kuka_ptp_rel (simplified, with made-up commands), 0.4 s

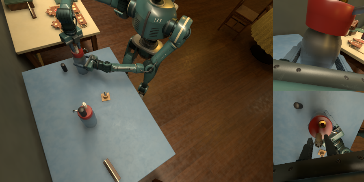R joints 111 50 -101 91 -76 95 -39, 489 -277 1116, 0 0 -100, -98 18 0, 30. L joints 39 -15 -54 60 89 -23 113, 479 -305 984, 25 -96 -8, -97 -26 -1, 79. Torso joints 443. Base. Camera 879 255 1768, -47 -11 -88, -49 86 15

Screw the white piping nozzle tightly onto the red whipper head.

R: PTP_REL {A1 -1.95, A2 0.27, A3 2.63, A4 0.07, A5 -1.28, A6 1.07, A7 -44.60}
L: PTP_REL {A1 -0.10, A2 -0.07, A3 0.11, A4 -0.16, A5 0.20, A6 -0.06, A7 -0.40}
L: GRIP(67.8)
SET_torso({t1 0.9})
